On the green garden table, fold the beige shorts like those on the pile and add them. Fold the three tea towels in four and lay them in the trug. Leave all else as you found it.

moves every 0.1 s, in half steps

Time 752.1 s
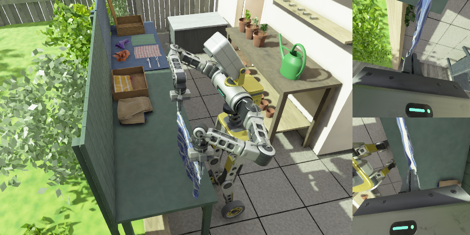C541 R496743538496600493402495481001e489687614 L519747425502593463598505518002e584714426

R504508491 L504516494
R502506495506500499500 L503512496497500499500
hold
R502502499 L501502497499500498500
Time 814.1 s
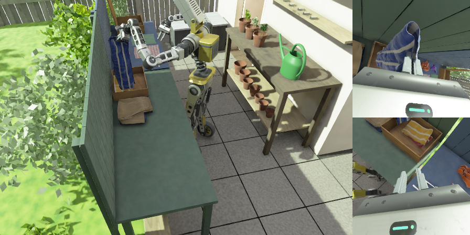C541 R456753807451570448416476548026e553715853 L384700694431567529484447583003e449714635

hold
L501500497
hold
hold
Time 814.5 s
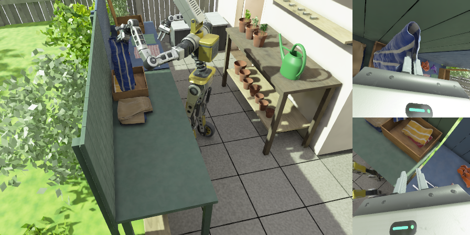C541 R456753807451570448416476548026e553715853 L384700692432567529484447583003e449714634

hold
hold
hold
hold
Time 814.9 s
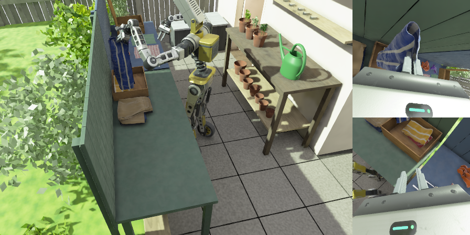C541 R456753807451570448416476548026e553715853 L384700692431567529484447583003e449714634

hold
hold
hold
hold
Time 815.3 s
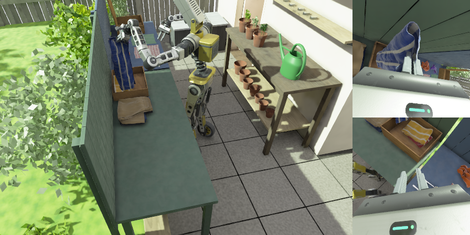C541 R456753807451570448416476548026e553715853 L384700692431567529484447583003e449714634

hold
hold
hold
hold
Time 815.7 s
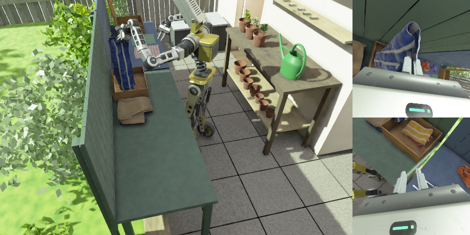C541 R456753807451570448416476548026e553715853 L384700692431567529484447583003e449714634

hold
hold
hold
hold
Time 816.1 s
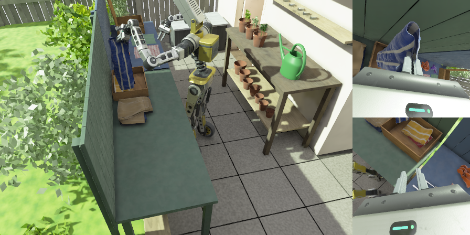C541 R456753807451570448416476548026e553715853 L384700692431567529484447583003e449714634

hold
hold
hold
hold
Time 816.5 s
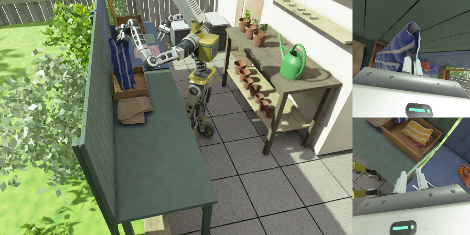C541 R456753807451570448416476548026e553715853 L384700692431567529484447583003e449714634

hold
hold
hold
hold
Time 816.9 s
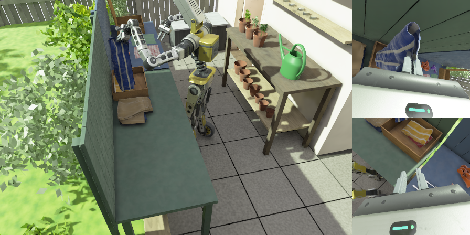C541 R456753807451570448416476548026e553715853 L384700692431567529484447583003e449714634

hold
hold
hold
hold
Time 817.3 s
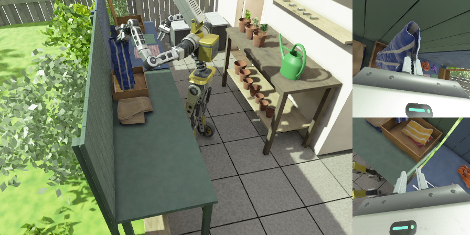C541 R456753807451570448416476548026e553715853 L384700692431567529484447583003e449714634

hold
hold
L498504496502496499500
L499508494502494499500
L500514491500490500500
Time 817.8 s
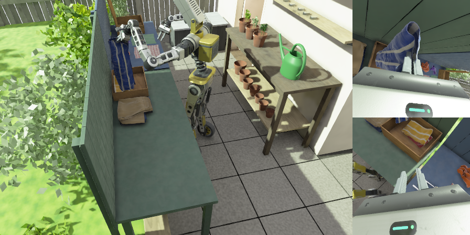C541 R456753807451570448416476548026e553715853 L384701691431567527481447582003e450715633

L500518491500488500500
L499520494500488500500
L499522494500486500500
L500524496500486500500
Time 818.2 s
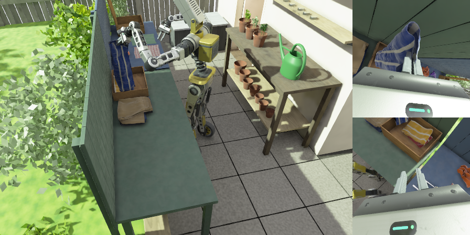C541 R456753807451570448416476548026e553715853 L384706690428567520473447580003e451716632

L498524496500486500500
L499526498499488498500
L500528500499490498500
L499528503499490498500
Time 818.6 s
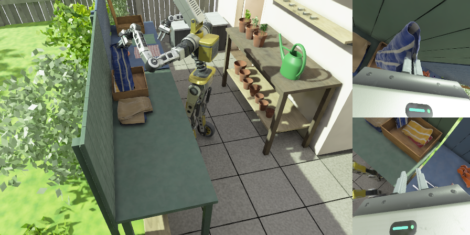C541 R456753807451570448416476548026e553715853 L384711690427567514466447578003e452717631

L498528505497492499500
L497522513497494499500
L497514520497494499500
L496508527
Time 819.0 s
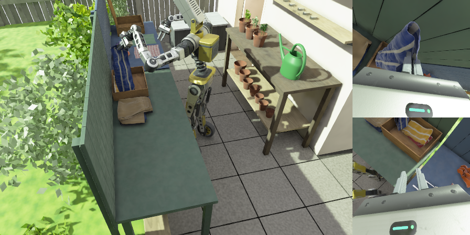C541 R456753807451570448416476548026e553715853 L383715693427568509462449577003e450718633

Re499500498 L495502530e481496521
L495500530
L495498530499500498500
L493500530
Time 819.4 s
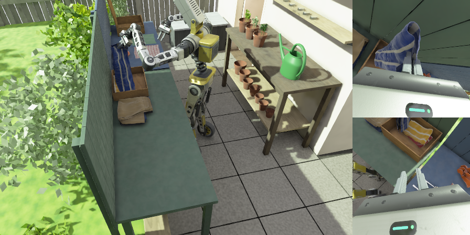C541 R456753807451570448416476548026e553715853 L382716699428569508461450577003e446717638

L493500530498502501500
L493500530498502501500
L495500530
L495500530499502498500
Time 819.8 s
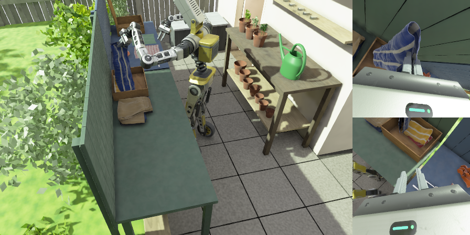C541 R456753807451570448416476548026e553715853 L381716706428569509462451578003e442717644

L493500530
L494500532497502499500
L496502531497504499500
L495502530498506501500
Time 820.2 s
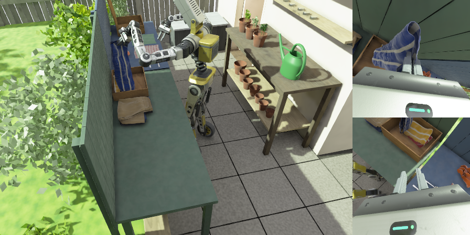C541 R456754807451570448416476548026e553715853 L379716713429569509464452580003e439717650

L493504530498506501500
L493506530499506498500
L493508530499506498500
L495510530
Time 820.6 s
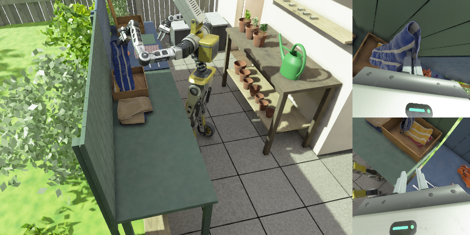C541 R456753807451570448416476548026e553715853 L378717719429570512467453582003e437717654

L495512530498504501500
L496514527498506501500
L495514525499506498500
L497512520499504498500
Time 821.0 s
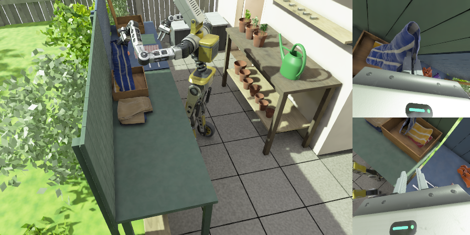C541 R456753807451570448416476548026e553715853 L377720725430570513470454583003e435718658

L497510515e498498505
L499506507
hold
hold
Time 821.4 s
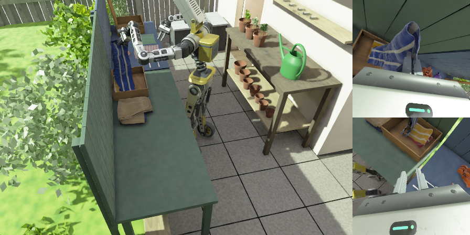C541 R456754807451570448416476548026e553715853 L377721726430570514470454584003e435718659

hold
hold
hold
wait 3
L499502507500502500500
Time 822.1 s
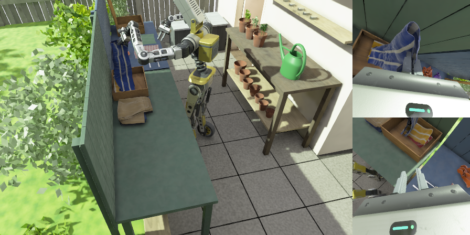C541 R456753807451570448416476548026e553715853 L377721726430570514470454584003e435718659

L497506515
L496512522497504499500
L494516528497504499500
L493518530498504501500
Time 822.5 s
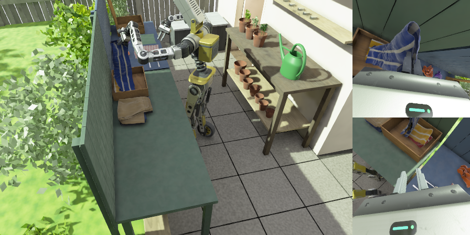C541 R456753807451570448416476548026e553715853 L375724731431571515472455585003e434718662

L496518531498506501500
L495518530498506501500
L495520530498504501500
L495520530497504499500
